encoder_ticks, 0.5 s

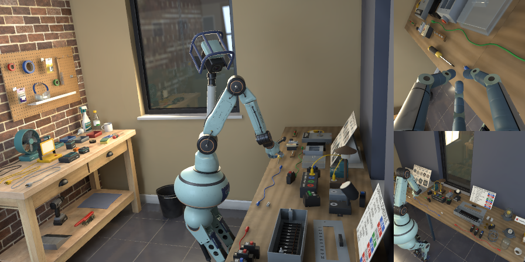R joints -15 18 138 104 40 7, 344 266 109, 19 72 -66, 7 -68 -73, 17, tips 0 -17 147, 14 9 146, -15 8 147. Torso joints 289. Base. Camera 695 -1974 908, -35 90 -26, 94 34 -10
1876,2254,3621,3234,2507,2133,17,0,-17,147,14,9,146,-15,8,147,289,0,0,2048

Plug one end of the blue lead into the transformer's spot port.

1861,2364,3605,3309,2512,2164,17,0,-16,147,14,9,146,-15,8,146,289,0,0,2048
